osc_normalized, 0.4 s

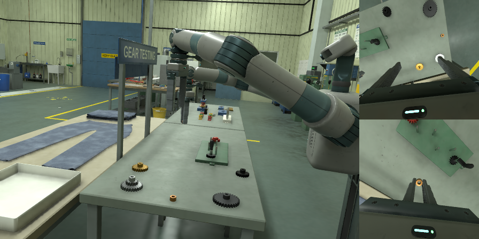R 738 -183 167, 0 0 -100, -62 79 0, 21. L 661 194 304, 0 0 -100, 0 100 0, 128. Base. Camera 302 1246 471, 30 -93 -20, -94 -32 7

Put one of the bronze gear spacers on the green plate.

[0.000, -0.003, 0.000, 0.000, 0.000, 0.000, 1.00, 0.000, 0.000, 0.000, 0.000, 0.000, 0.000, -1.00, 0.068, -0.459, -0.001]
